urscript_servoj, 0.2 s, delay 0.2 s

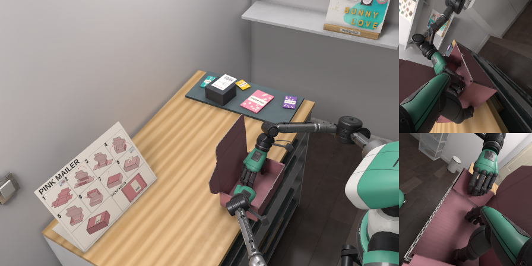R joints 70 60 -50 97 99 -72 -42, 538 -220 877, 3 0 -100, 34 94 1, 78, tips 15 0 124, 21 94 125, 4 94 126, -13 94 121, -27 93 108. L joints 103 28 -92 88 113 -48 -59, 551 -61 901, 30 -16 -94, 23 97 -9, 37, tips 15 -23 124, 21 -75 125, 4 -74 125, -12 -71 122, -27 -73 109. Torso joints 173. Base. Camera 297 831 2173, 30 -66 -69, -94 -33 -8
servoj([1.2132, 1.0426, -0.8808, 1.6919, 1.7233, -1.2586, -0.7315]) # right
rq_move(47) # right
set_thumb([0.015, 0.000, 0.124]) # right
set_index([0.021, 0.094, 0.125]) # right
set_middle([0.004, 0.094, 0.126]) # right
set_ring([-0.013, 0.094, 0.121]) # right
set_little([-0.027, 0.093, 0.108]) # right
servoj([1.7968, 0.4948, -1.5998, 1.5291, 1.9705, -0.8314, -1.0247]) # left
rq_move(157) # left
set_thumb([0.015, -0.023, 0.124]) # left
set_index([0.021, -0.075, 0.125]) # left
set_middle([0.004, -0.074, 0.125]) # left
set_ring([-0.012, -0.071, 0.122]) # left
set_little([-0.027, -0.073, 0.109]) # left
set_torso([0.173])
set_base([0.000, 0.000, 0.0000])

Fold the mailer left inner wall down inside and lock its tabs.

servoj([1.2013, 1.0271, -0.9027, 1.6675, 1.7066, -1.2610, -0.7405]) # right
rq_move(55) # right
set_thumb([0.015, 0.006, 0.125]) # right
set_index([0.021, 0.093, 0.125]) # right
set_middle([0.003, 0.097, 0.127]) # right
set_ring([-0.013, 0.093, 0.121]) # right
set_little([-0.027, 0.095, 0.107]) # right
servoj([1.8725, 0.4676, -1.6789, 1.5652, 1.8320, -0.8123, -0.8837]) # left
rq_move(184) # left
set_thumb([0.015, -0.028, 0.123]) # left
set_index([0.021, -0.070, 0.125]) # left
set_middle([0.004, -0.069, 0.125]) # left
set_ring([-0.012, -0.066, 0.122]) # left
set_little([-0.027, -0.069, 0.109]) # left
set_torso([0.172])
set_base([0.000, 0.000, 0.0003])
